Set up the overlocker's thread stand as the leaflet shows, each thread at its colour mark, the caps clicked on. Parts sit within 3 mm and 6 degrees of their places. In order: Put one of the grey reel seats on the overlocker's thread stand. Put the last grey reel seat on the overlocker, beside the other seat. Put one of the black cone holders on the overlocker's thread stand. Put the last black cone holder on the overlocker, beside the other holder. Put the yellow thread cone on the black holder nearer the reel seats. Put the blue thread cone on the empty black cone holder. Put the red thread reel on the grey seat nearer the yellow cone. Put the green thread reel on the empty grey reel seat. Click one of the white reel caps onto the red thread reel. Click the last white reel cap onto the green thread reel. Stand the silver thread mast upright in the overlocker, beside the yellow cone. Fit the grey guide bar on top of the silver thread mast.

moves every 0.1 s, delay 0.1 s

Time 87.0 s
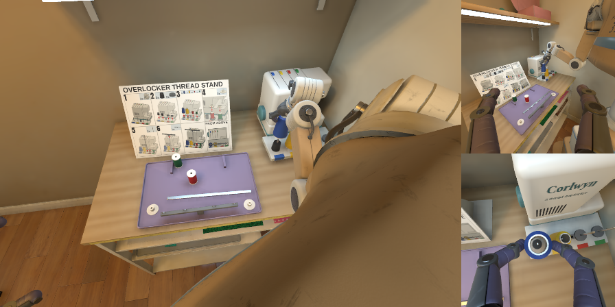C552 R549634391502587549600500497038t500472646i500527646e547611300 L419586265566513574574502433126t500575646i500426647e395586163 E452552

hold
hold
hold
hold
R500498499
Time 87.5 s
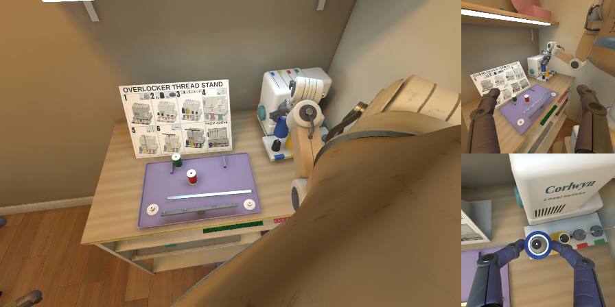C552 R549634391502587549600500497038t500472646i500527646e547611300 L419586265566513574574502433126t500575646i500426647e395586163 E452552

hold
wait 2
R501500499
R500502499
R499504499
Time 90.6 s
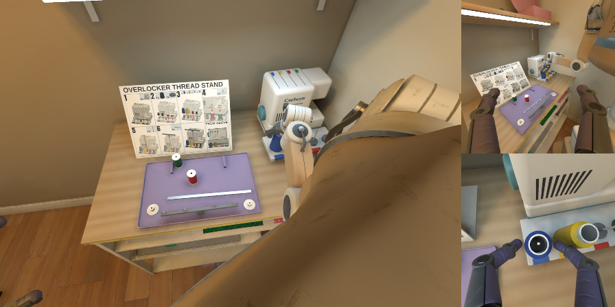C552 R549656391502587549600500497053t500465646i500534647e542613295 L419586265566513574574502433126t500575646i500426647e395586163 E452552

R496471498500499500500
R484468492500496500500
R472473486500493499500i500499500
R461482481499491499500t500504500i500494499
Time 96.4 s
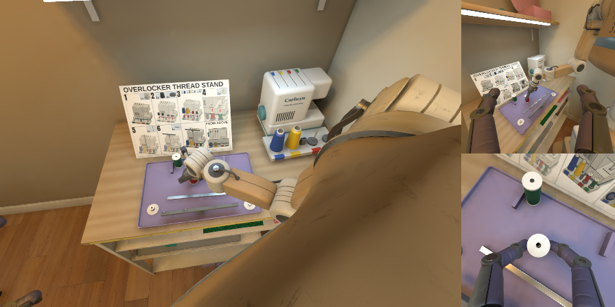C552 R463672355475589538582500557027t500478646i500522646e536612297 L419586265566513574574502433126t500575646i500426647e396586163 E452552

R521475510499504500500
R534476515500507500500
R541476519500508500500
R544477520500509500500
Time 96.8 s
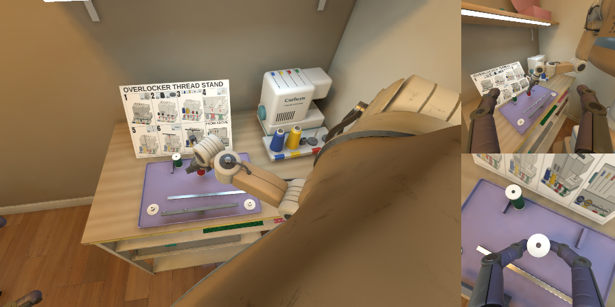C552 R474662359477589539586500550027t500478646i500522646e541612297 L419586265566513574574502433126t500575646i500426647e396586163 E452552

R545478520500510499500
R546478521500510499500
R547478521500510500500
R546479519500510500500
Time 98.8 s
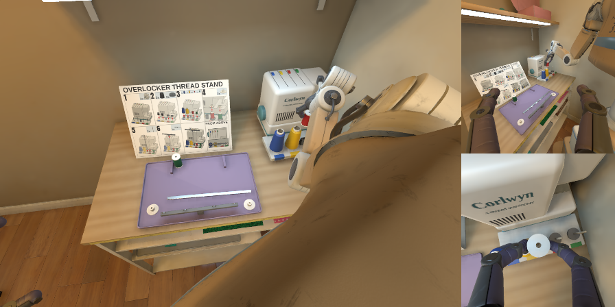C552 R577636398504590544600500491027t500478646i500522646e547607313 L419586265566513574575502433126t500575646i500426647e395586163 E452552

R536518505501502499500
R527514502501502499500
R514508500
hold
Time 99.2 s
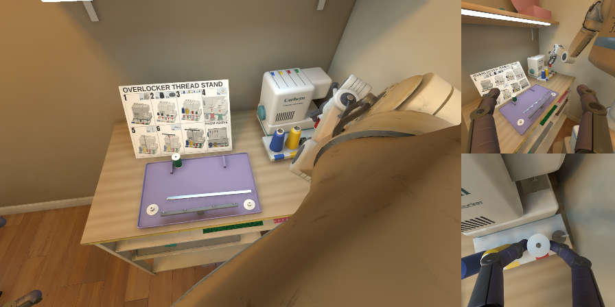C552 R591644400505589545599500488027t500478646i500522646e549604319 L419586265566513574575502433126t500575646i500426647e395586163 E452552

hold
hold
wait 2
R500497498
hold
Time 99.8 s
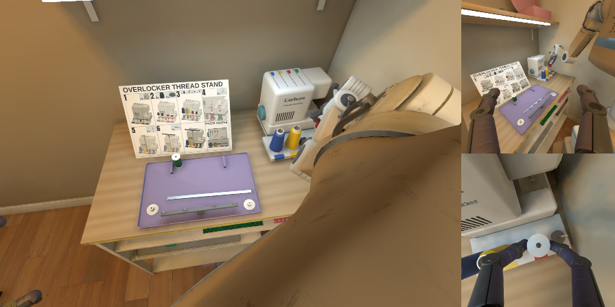C552 R591644401506589545599499488027t500478646i500522646e550604319 L419586265566513574574502433126t500575646i500426647e395586163 E452552

hold
hold
R500500499
R500502499
R500504499
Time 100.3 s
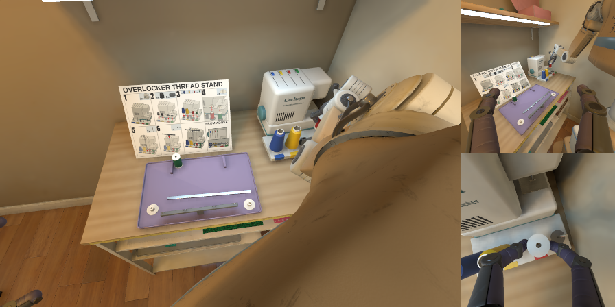C552 R591644400506589545599499488027t500478646i500522646e550604319 L419586265566513574574502433126t500575646i500426647e395586163 E452552

R500504499
R500504499
R500504498
R500503498
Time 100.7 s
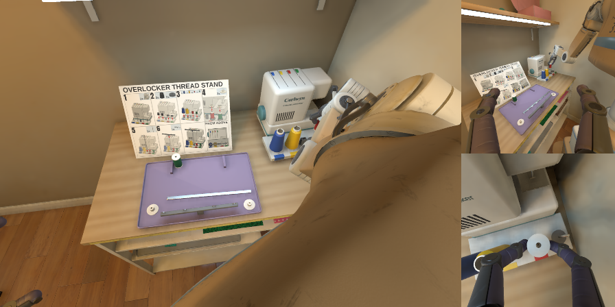C552 R591646401506589545599499488027t500478646i500522646e549604319 L419586265566513574574502433126t500575646i500426647e395586163 E452552

hold
hold
R501512499
R501526499
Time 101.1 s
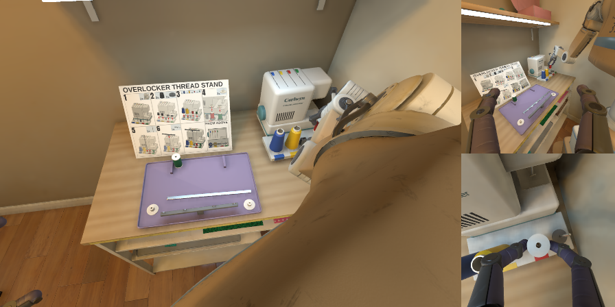C552 R591648400506589545599499488027t500478646i500522646e549604318 L419586265566513574574502433126t500575646i500426647e395586163 E452552

R500530499
R500527498
R500519498
R500511499t500510497i500486495e504500498
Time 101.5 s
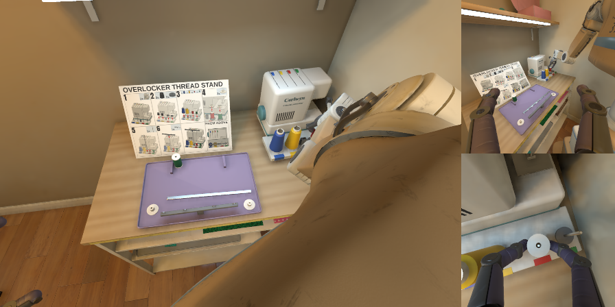C552 R591660400506589545599499488027t500478646i500522646e548604319 L419586265566513574575502433126t500575646i500426647e395586163 E452552

R500504499t500503499i500495499
Rt500499500i500501500
Rt500497500i500503500
Rt500495500i500505500
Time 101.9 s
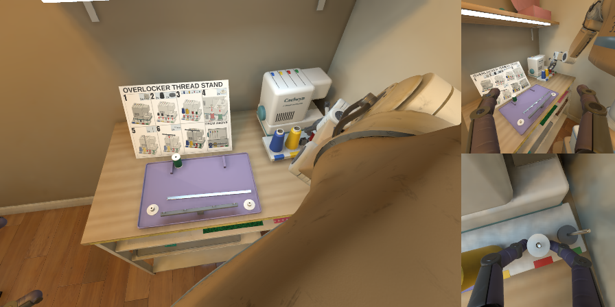C552 R591663400506589545599499488030t500477646i500523647e549604318 L419586265566513574574502433126t500575646i500426647e395586163 E452552

Rt500495500i500505500
hold
hold
hold
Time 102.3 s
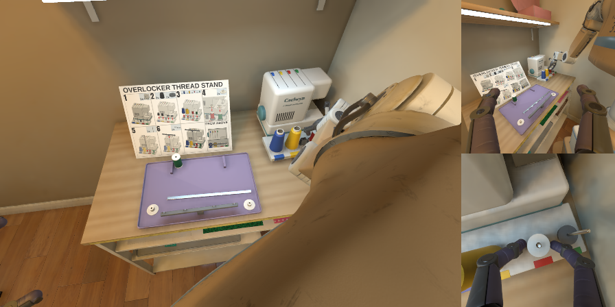C552 R591663400506589545599499488041t500471646i500528647e549604318 L419586265566513574574502433126t500575646i500426647e395586163 E452552

hold
R500484499
R497468499
R486460498500498500500
R474458498500496501500t500495500i500505500
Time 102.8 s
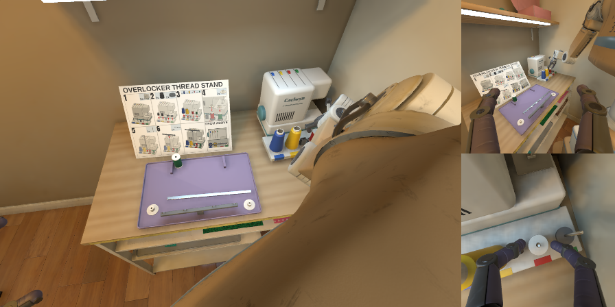C552 R590657400506589545599499488041t500471646i500529647e548604318 L419586265566513574574502433126t500575646i500426647e395586163 E452552

R462465497500495501500
R455475497499494500500
R451483497499494500500
R448489496500493501500
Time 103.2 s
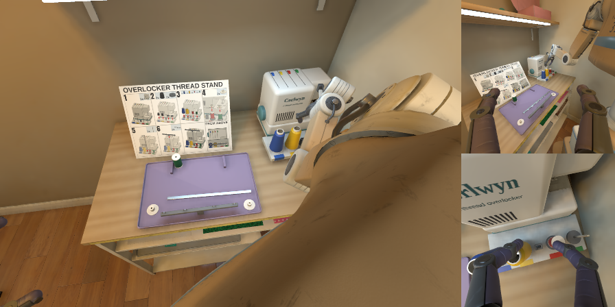C552 R575643400503589546600499495050t500466646i500533647e545606314 L419586265566513574574502433126t500575646i500426647e395586163 E452552

R446494495500492501500
R448497494500492501500
R447500493501493501500
R449502493501493502500
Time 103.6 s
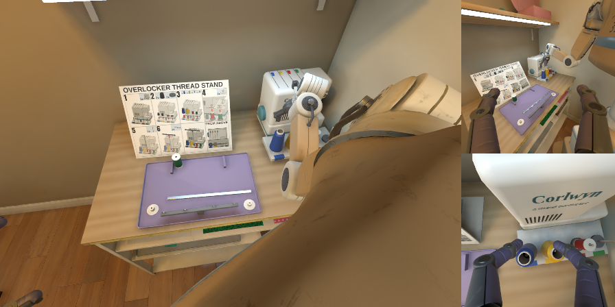C552 R552640398498589545600499505051t500466646i500533647e542609309 L419586265566513574574502433126t500575646i500426647e395586163 E452552

R448505492501492502500
R448506491501491501500
R449508489501492501500
R450509488501492502500
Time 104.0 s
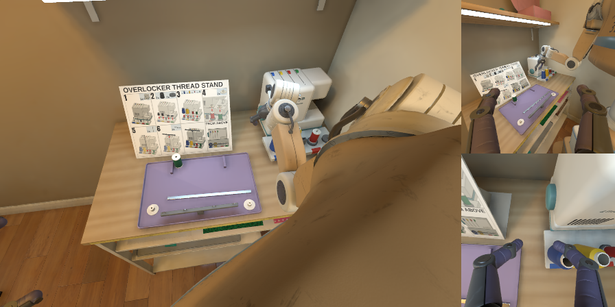C552 R530642395492588546599500516051t500466646i500533647e539610304 L419586265566513574574502433126t500575646i500426647e395586163 E452552

R450511487501491502500
R450512487501491501500
R451512487501491501500
R451512487501490501500e491500498
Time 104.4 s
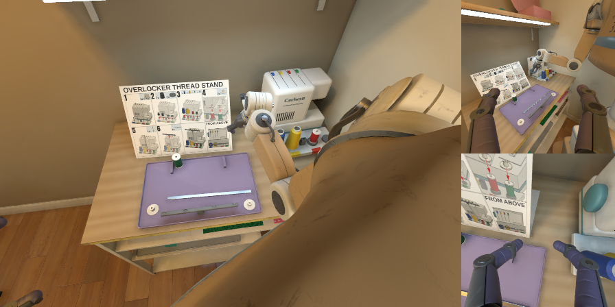C552 R508647391486588546596501528051t500466646i500533647e536611301 L419586265566513574574502433126t500575646i500426647e396586163 E452552

R450512487501490500500e489499501
R451511488501490500500e486497504
R450509488501489500500
R451508487501489501500
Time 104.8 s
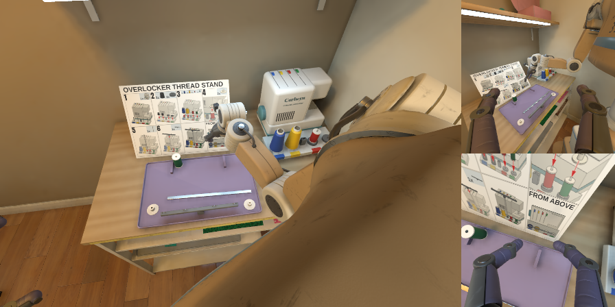C552 R486653385480587544591500542051t500466646i500533647e532610301 L419586265566513574574502433126t500575646i500426647e396586163 E452552

R450507486502490501500
R451507485502490502500
R451507484502490502500
R455506484502491502500
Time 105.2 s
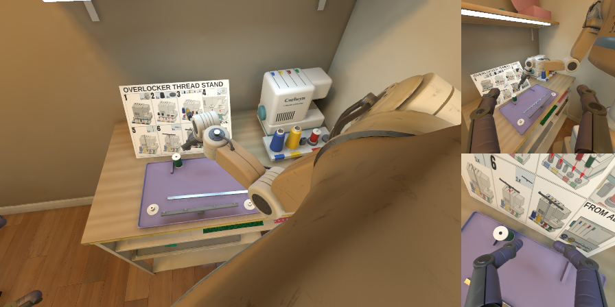C552 R464657380473586543584499555051t500466646i500533647e523607302 L419586265566513574575502433126t500575646i500426647e396586163 E452552

R462505486502492502500
R473503490502494503500
R486501495
R497499498500499501500
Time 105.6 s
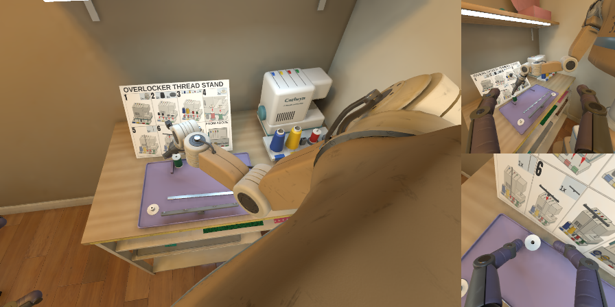C552 R447660374466584542577500564051t500466646i500533647e516605302 L419586265566513574575502433126t500575646i500426647e396586163 E452552

hold
hold
hold
hold
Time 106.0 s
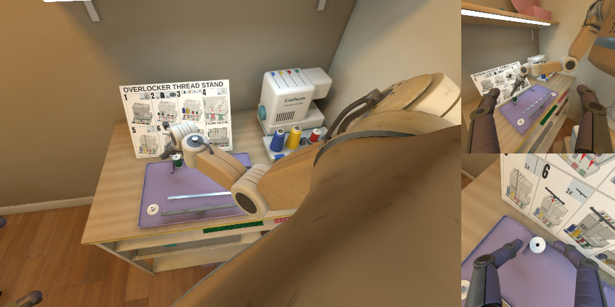C552 R446660374465584541576500565051t500466646i500533647e515604302 L419586265566513574574502433126t500575646i500426647e396586163 E452552

R502499500
R503500501
hold
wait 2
R500508500
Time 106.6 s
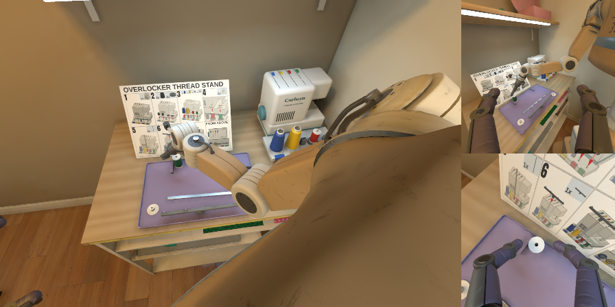C552 R446660374465584541576500565051t500466646i500533647e515604302 L419586265566513574574502433126t500575646i500426647e396586163 E452552

R500518500
R500522500
R501520499
R501516499
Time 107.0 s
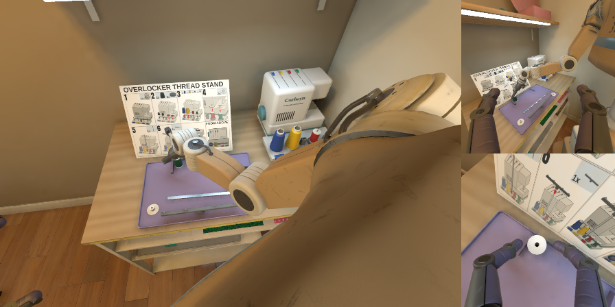C552 R446668374465584541576500565051t500466646i500533647e514603303 L419586265566513574575502433126t500575646i500426647e396586163 E452552

R501510499
R502505500
R502500500
hold
